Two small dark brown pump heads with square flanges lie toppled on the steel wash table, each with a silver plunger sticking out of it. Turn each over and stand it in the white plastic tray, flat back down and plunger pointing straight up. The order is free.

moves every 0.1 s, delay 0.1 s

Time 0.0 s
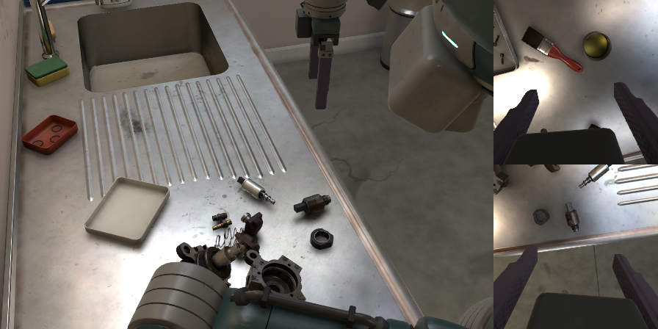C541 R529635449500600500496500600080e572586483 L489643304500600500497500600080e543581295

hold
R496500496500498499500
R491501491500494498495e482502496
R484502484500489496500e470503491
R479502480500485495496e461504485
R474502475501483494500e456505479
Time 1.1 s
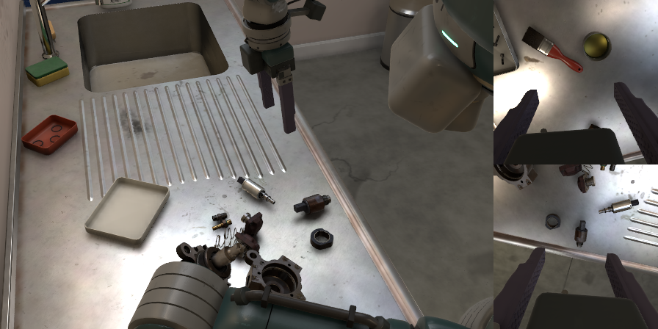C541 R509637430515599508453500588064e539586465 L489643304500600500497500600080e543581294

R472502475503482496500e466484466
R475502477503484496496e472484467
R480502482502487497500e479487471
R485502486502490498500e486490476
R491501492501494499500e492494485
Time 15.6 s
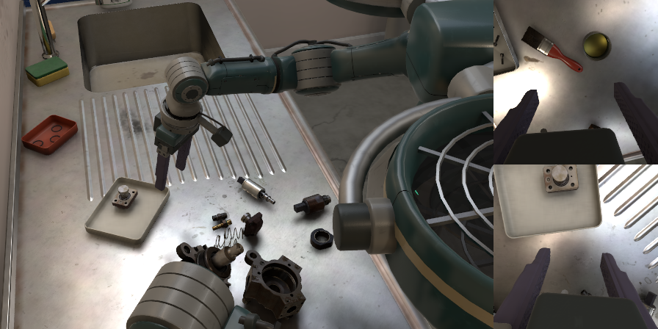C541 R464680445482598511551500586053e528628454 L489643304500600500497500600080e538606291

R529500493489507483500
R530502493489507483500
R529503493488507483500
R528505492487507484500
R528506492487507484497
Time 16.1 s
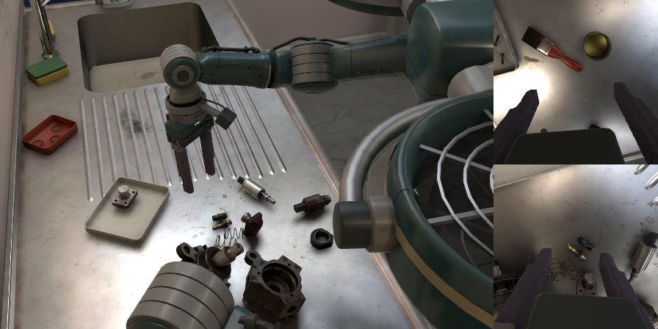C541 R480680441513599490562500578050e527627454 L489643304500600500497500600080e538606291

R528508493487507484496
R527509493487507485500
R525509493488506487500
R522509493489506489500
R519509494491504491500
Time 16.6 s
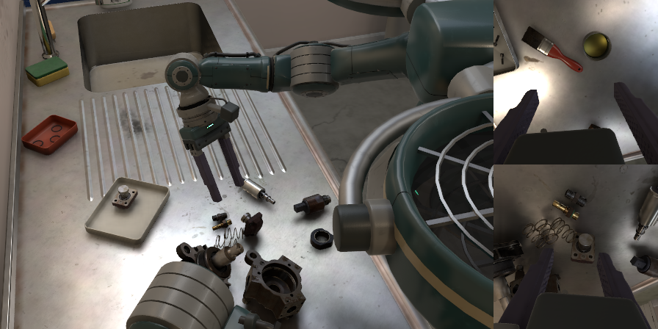C541 R493684437533588466571500570046e528629454 L489643304500600500497500600080e538606291

R517510495493503493500
R512509496
hold
hold
hold
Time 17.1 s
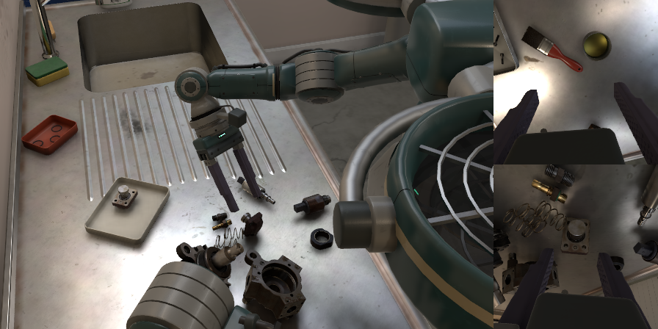C541 R499688435539582458573500568046e530632455 L489643304500600500497500600080e538606291

hold
R503507496500501500500
R506514492
R508517491
R507515492
R505512494
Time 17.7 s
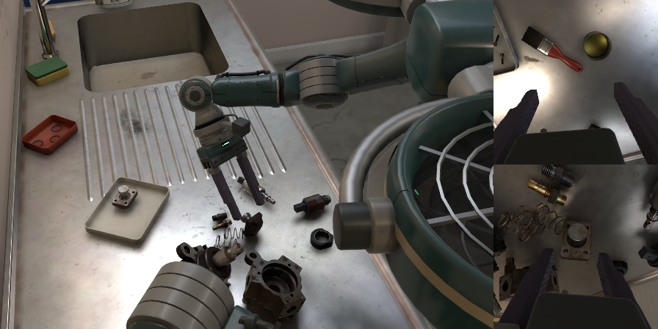C541 R500692433539582458574500567046e532635455 L489643304500600500497500600080e538606291

R504509495
R502506497
R501504498
R501502499
hold
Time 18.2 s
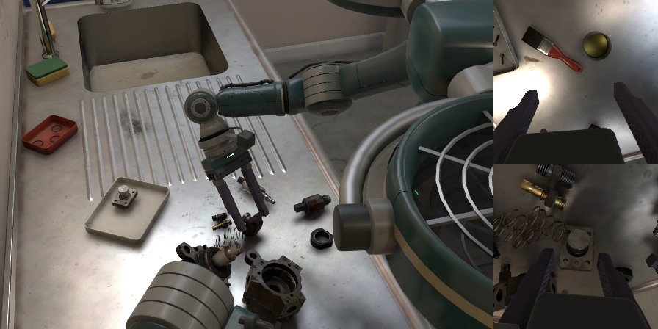C541 R502696431538582458574500567046e534638454 L489643304500600500497500600080e538606291

hold
R500500500500500500480
hold
hold
hold
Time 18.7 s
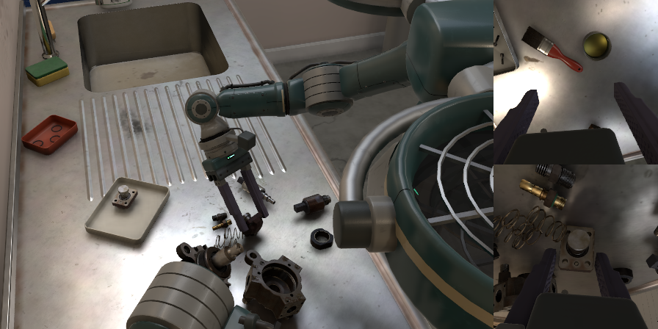C541 R502697431538582458574500567035e534638454 L489643304500600500497500600080e538606291

hold
hold
R500499500
R501496499
R502491497e503499507
R504486496e505499511
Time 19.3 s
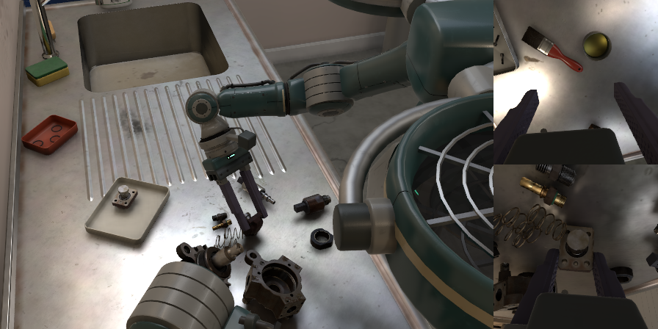C541 R503696430538582458574500567035e534638454 L489643304500600500497500600080e538606291

R506483494e506498513
R507481494e506498513
R506483494e504495512
R503489497
hold
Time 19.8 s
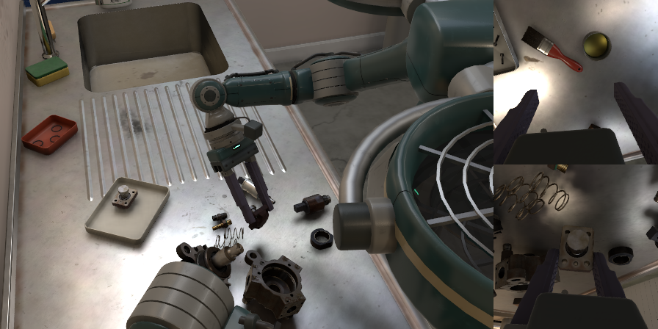C541 R505688428538582458574500567035e537637460 L489643304500600500497500600080e538606291

hold
hold
R491498501502499502500
R481497502505497504500e486487494
R474496504508496508500
R472496505511495511500
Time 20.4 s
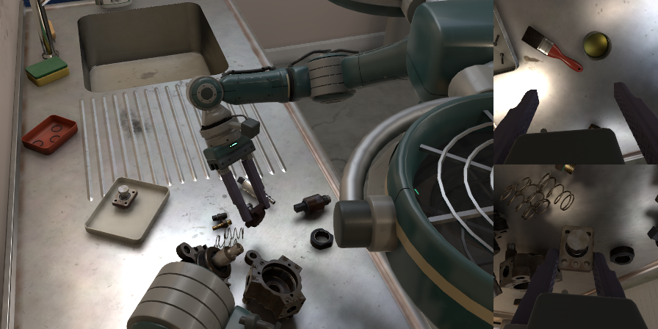C541 R501687428537585462572500569035e533633459 L489643303500600500496500600080e538606291

R471497505512494513500
R470498504513492514500
R468498505513492515500
R468497505512492515500
R468498505511493515500
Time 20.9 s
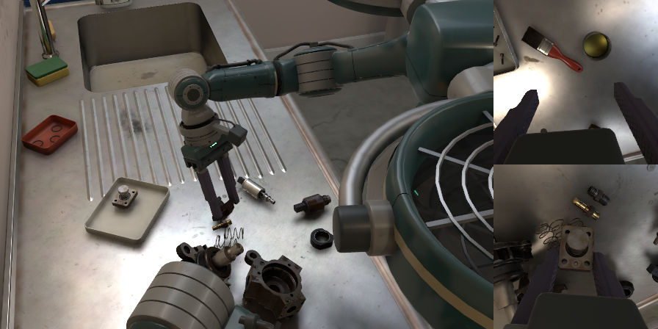C541 R488686430521596482565500576035e529629455 L489643304500600500497500600080e538606291

R468499505512493516500
R468500505511493516500
R468499504511493516500
R468500505510493517500
R469501504510493517500
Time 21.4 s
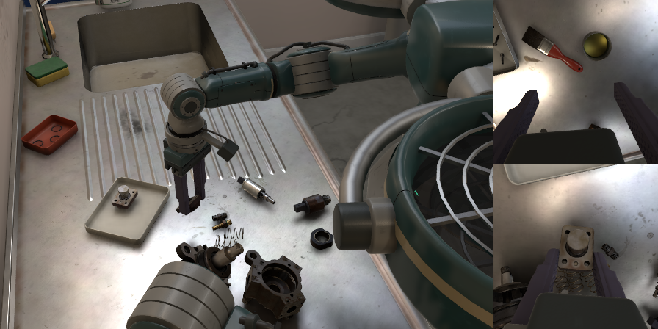C541 R472686433496600503555500583035e526627451 L489643304500600500497500600080e538606291

R468503505510493517500
R469504504509493517500
R469506504509492517500
R470508504508492518500
R470510504508493518500
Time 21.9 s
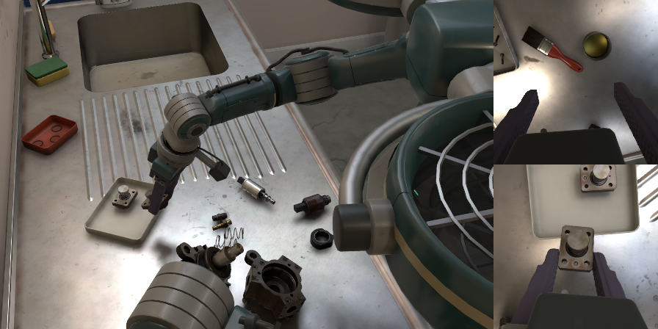C541 R455688435464592517543500590035e527630449 L489643304500600500497500600080e538606291

R472512504507493518500
R476514503506494517500
R481515503505494515500
R487517502504496511500
R491518502503497507500
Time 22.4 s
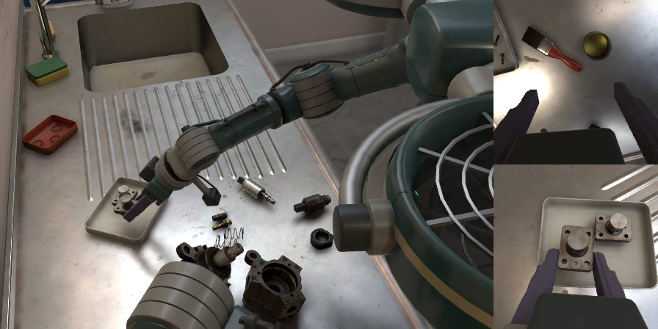C541 R443694436439576521532500595035e529636446 L489643304500600500497500600080e538606291

R494516501
R496513501
R498508500
R500505500
R500502501
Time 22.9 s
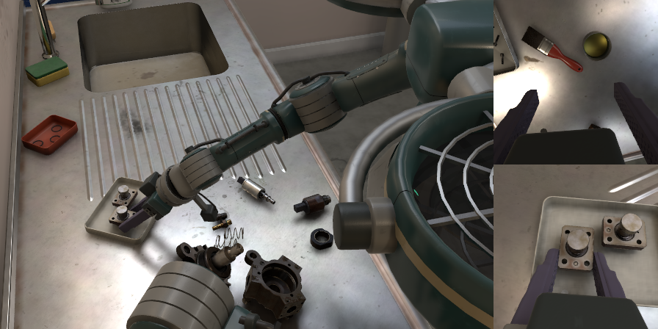C541 R441701437435573521531500595035e529637442 L489643304500600500497500600080e538606291

R500501501
hold
hold
R500500500
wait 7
R500500500500500500510
R500500500500500500508
hold
hold
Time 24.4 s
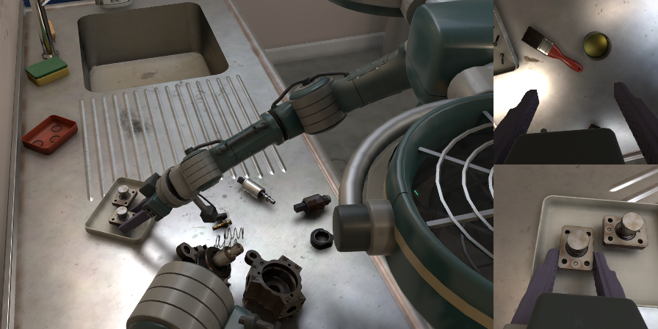C541 R441701437435573521531500595035e529637441 L489643304500600500497500600080e538606291

hold
hold
R500498500
R502491500
R505482499500500500537
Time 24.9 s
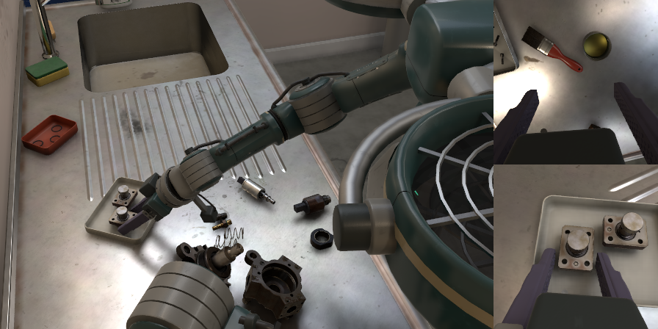C541 R441701437435573521531500595043e529637441 L489643304500600500497500600080e538606291

R507473499
R508468498
R508467498
R507471498
R505476498
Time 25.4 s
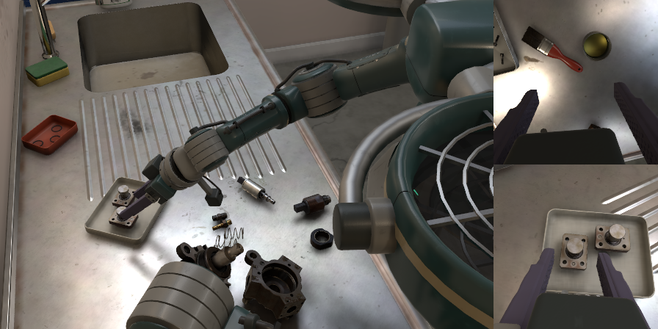C541 R445687436435573521531500595054e531634452 L489643304500600500497500600080e538606291

R504483498
R502490499
hold
hold
hold
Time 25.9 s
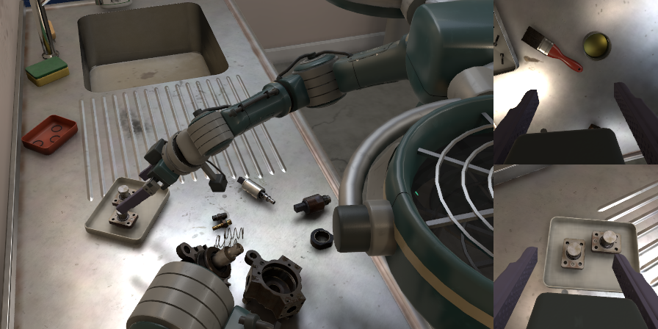C541 R446680435435573521531500595080e530633454 L489643304500600500497500600080e538606291

hold
hold
hold
hold
hold
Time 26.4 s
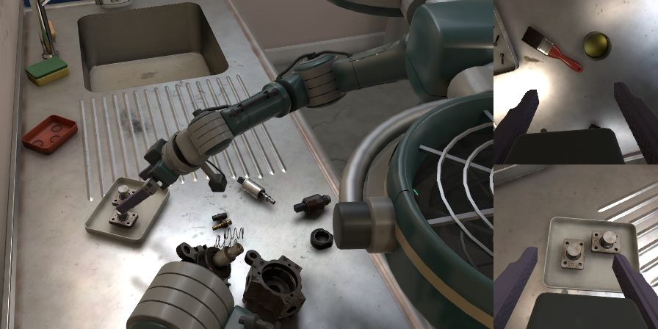C541 R446681435435573521531500595080e530633454 L489643304500600500497500600080e538606291

hold
hold
hold
hold
hold
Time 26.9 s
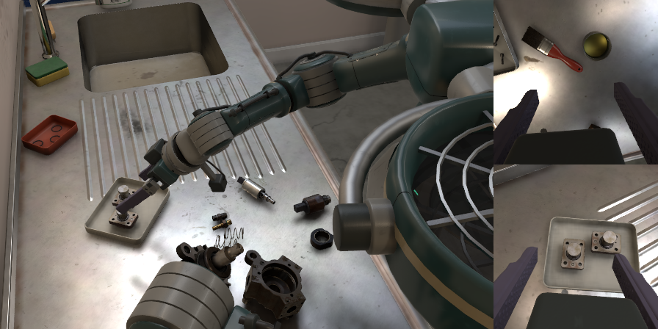C541 R446681435435573521531500595080e530633454 L489643304500600500497500600080e538606291

done
